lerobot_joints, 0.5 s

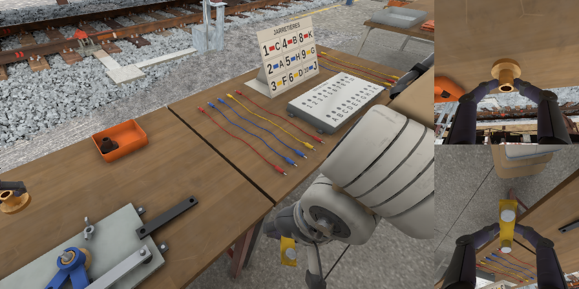R joints 120 5 -106 142 -70 1 144, 261 -138 121, 21 -4 -98, 17 99 0, 20, tips 0 -18 145, 0 18 146. L joints 93 84 -96 119 -74 -28 64, 369 525 85, 40 24 -89, -52 85 0, 22, tips 0 18 145, 0 -20 146. Torso joints 523. Base. Head 0 45. Camera 101 4 541, 71 0 -71, 0 -100 0
{"right_j1.pos": 119.8, "right_j2.pos": 5.4, "right_j3.pos": -106.1, "right_j4.pos": 142.2, "right_j5.pos": -69.5, "right_j6.pos": 0.8, "right_j7.pos": 143.6, "right_grip.pos": 15, "right_thumb_x.pos": 0.0, "right_thumb_y.pos": -17.9, "right_thumb_z.pos": 144.9, "right_index_x.pos": 0.0, "right_index_y.pos": 18.2, "right_index_z.pos": 145.6, "left_j1.pos": 92.6, "left_j2.pos": 83.7, "left_j3.pos": -96.5, "left_j4.pos": 118.9, "left_j5.pos": -73.6, "left_j6.pos": -27.6, "left_j7.pos": 63.5, "left_grip.pos": 17, "left_thumb_x.pos": 0.0, "left_thumb_y.pos": 18.5, "left_thumb_z.pos": 145.1, "left_index_x.pos": 0.0, "left_index_y.pos": -19.7, "left_index_z.pos": 146.0, "t1.pos": 522.7, "forward.pos": 0.0, "left.pos": 0.0, "turn_left.pos": 0.0, "pan.pos": 0.1, "tilt.pos": 44.9}

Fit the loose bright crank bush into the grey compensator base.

{"right_j1.pos": 119.9, "right_j2.pos": 5.4, "right_j3.pos": -106.0, "right_j4.pos": 142.1, "right_j5.pos": -69.5, "right_j6.pos": 0.9, "right_j7.pos": 143.6, "right_grip.pos": 4, "right_thumb_x.pos": 0.0, "right_thumb_y.pos": 3.1, "right_thumb_z.pos": 134.8, "right_index_x.pos": 0.0, "right_index_y.pos": -13.8, "right_index_z.pos": 129.6, "left_j1.pos": 101.8, "left_j2.pos": 78.3, "left_j3.pos": -95.9, "left_j4.pos": 134.5, "left_j5.pos": -73.3, "left_j6.pos": -16.3, "left_j7.pos": 47.0, "left_grip.pos": 5, "left_thumb_x.pos": 0.0, "left_thumb_y.pos": -3.7, "left_thumb_z.pos": 135.3, "left_index_x.pos": 0.0, "left_index_y.pos": 12.4, "left_index_z.pos": 129.9, "t1.pos": 522.8, "forward.pos": 0.0, "left.pos": -0.1, "turn_left.pos": 0.0, "pan.pos": 0.1, "tilt.pos": 44.9}
